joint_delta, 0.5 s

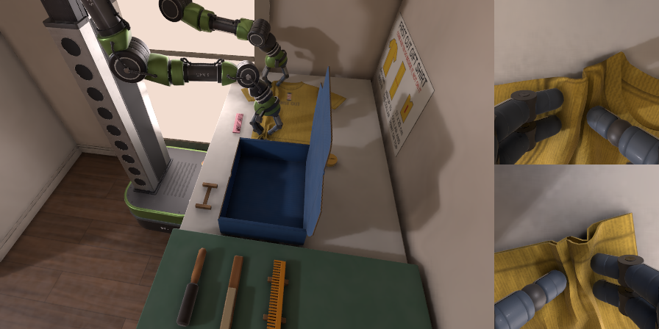R joints -16 4 81 -20 -49 -148, 535 -120 17, 0 0 -100, -99 13 0, 19, tips 0 -17 142, 12 19 144, -12 19 144. L joints -8 1 85 -17 -48 -154, 526 185 17, 0 0 -100, 98 20 0, 18, tips 0 17 142, 12 -19 145, -12 -19 145. Torso joints 739. Base. Camera 625 -883 730, -14 63 -76, 98 19 -2

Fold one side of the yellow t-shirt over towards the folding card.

R500500500500500500485t500506500i500493500m500493500 L500500500499501501487t500495500i500507499m500507499 B500500500
